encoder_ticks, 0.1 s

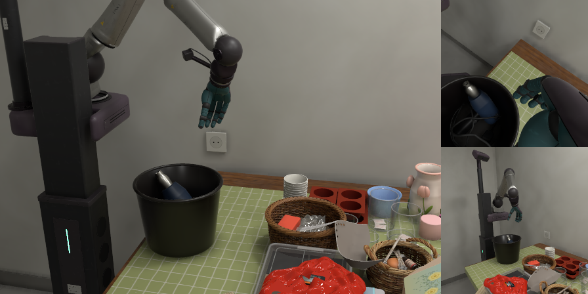R joints 83 39 -30 90 30 83 -126, -13 -391 379, -30 24 -92, 94 21 -26, 84, tips 15 -3 124, 21 96 125, 4 96 125, -13 96 122, -28 97 106. Torso joints 849. Camera -1404 -808 865, 90 24 -36, 25 -97 -2
2990,2493,1710,3069,2385,2990,610,84,15,-3,124,21,96,125,4,96,125,-13,96,122,-28,97,106,849

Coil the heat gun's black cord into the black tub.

2963,2483,1700,3008,2390,3054,661,96,15,-13,123,21,106,124,4,106,125,-12,104,122,-28,104,102,849
